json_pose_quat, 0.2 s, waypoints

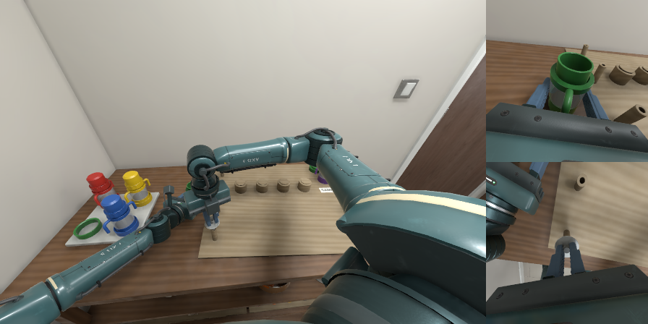R 404 -148 928, 0 -1 -100, -12 -99 1, 12. L 596 -159 863, 63 -71 -31, -75 -66 -1, 57. Base. Head -35 34. Camera 102 -51 1339, 68 -47 -56, -57 -82 0
{"right": {"position": [0.404, -0.148, 0.928], "rotation": [0.003, 0.998, -0.058, 0.000], "gripper": 0.012}, "left": {"position": [0.596, -0.159, 0.863], "rotation": [0.238, 0.734, -0.337, 0.539], "gripper": 0.057}, "base": [0.000, 0.000, 0.000], "head": [-0.607, 0.592]}

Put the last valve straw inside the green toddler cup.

{"right": {"position": [0.406, -0.148, 0.987], "rotation": [-0.003, 0.998, -0.059, 0.000], "gripper": 0.000}, "left": {"rotation": [0.237, 0.732, -0.340, 0.540], "gripper": 0.048}, "head": [-0.591, 0.596]}
